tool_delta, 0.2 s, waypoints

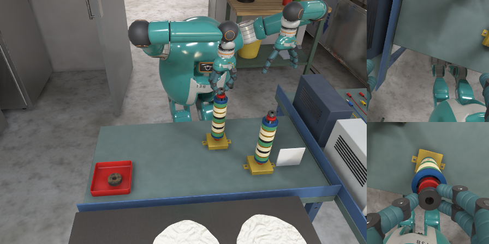R 151 614 948, 0 100 1, -93 0 -37, 20, tips 0 -19 145, 12 18 146, -12 18 146. L 408 591 1076, 0 100 0, -93 0 -35, 126, tips 0 75 145, 12 -74 146, -12 -74 146. Base. Camera 913, 0 64 77, 100 1 0

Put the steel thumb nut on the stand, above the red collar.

R501500501500500558485t500516493i500489497m500486495 L500500500t500500500i500500500m500500500 B500500500
